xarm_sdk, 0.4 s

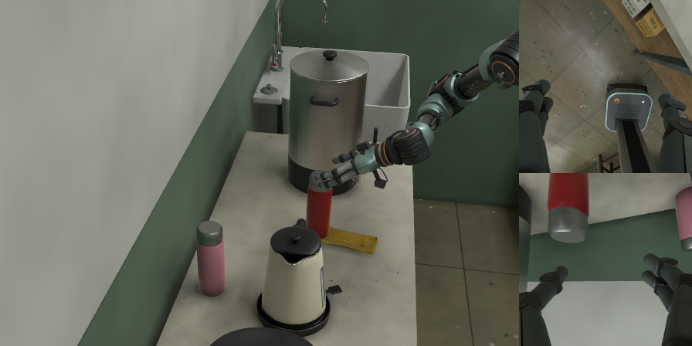R 379 -508 261, 42 -75 -51, 87 49 -1, 92, tips 0 -55 145, 12 53 146, -12 54 147. L 545 238 126, 0 0 -100, 0 -100 0, 126, tips 0 75 145, 12 -74 147, -12 -74 147. Camera 1380 611 1161, -49 -70 -52, -82 57 0
right.set_servo_cartesian([378.5, -507.6, 261.1, -178.4, 59.5, 120.7])
right.set_gripper_position(617)
right.move_thumb(0.0, -55.2, 145.4)
right.move_index(11.5, 53.5, 146.5)
right.move_middle(-11.5, 53.6, 146.7)
left.set_servo_cartesian([545.1, 237.5, 126.2, -179.9, 0.1, 0.0])
left.set_gripper_position(850)
left.move_thumb(0.0, 75.1, 145.4)
left.move_index(11.5, -74.1, 146.5)
left.move_middle(-11.5, -74.1, 146.5)

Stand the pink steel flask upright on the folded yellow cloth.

right.set_servo_cartesian([459.0, -535.7, 263.6, -176.8, 51.7, 136.2])
right.set_gripper_position(621)
right.move_thumb(0.0, -55.0, 145.2)
right.move_index(11.5, 53.4, 146.5)
right.move_middle(-11.5, 53.9, 146.7)
left.set_servo_cartesian([544.9, 236.7, 126.4, -179.9, 0.1, 0.0])
